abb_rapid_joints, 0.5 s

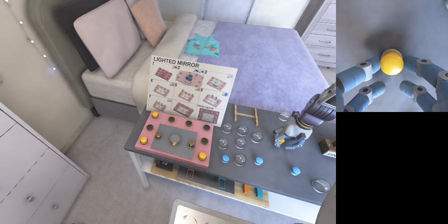R joints 23 53 105 0 22 68, 741 -212 23, 0 0 -100, -1 -100 0, 25, tips 18 -20 147, 18 21 147, -18 18 146, -18 -17 147. Torso joints 485. Base. Camera 247 211 672, 62 18 -76, 28 -96 0
MoveAbsJ [23.0,53.1,104.9,-0.3,21.8,67.8], vmax, fine, tool0;
g_MoveTo 25.2;
Set_thumb [18.3,-20.4,147.1];
Set_index [18.4,20.8,147.4];
Set_middle [-18.4,17.8,146.4];
Set_ring [-18.4,-16.9,146.7];
Set_torso [485.3];
Set_base [0.0,0.0,0.0];

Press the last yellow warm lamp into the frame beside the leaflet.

MoveAbsJ [22.6,50.6,106.2,-0.3,23.0,68.3], vmax, fine, tool0;
g_MoveTo 7.7;
Set_thumb [18.3,6.3,133.3];
Set_index [18.4,-17.2,126.2];
Set_middle [-18.4,-14.3,128.3];
Set_ring [-18.4,15.0,128.0];
Set_base [0.0,-0.1,0.0];
